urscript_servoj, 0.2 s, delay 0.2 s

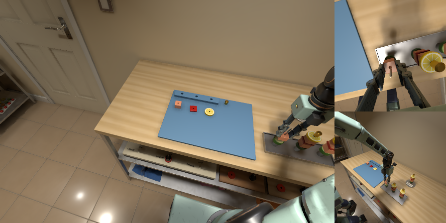R joints 51 31 31 108 -22 47 -10, 451 -206 102, 0 0 -100, 3 -100 0, 30. Torso joints 388. Base. Camera -7 156 659, 60 18 -78, 28 -96 0
servoj([0.8910, 0.5405, 0.5493, 1.8837, -0.3783, 0.8162, -0.1705])
rq_move(200)
set_torso([0.388])
set_base([0.000, 0.000, 0.0000])

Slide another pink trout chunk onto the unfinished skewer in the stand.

servoj([0.8784, 0.5616, 0.5326, 1.8943, -0.3948, 0.7818, -0.1569])
rq_move(203)
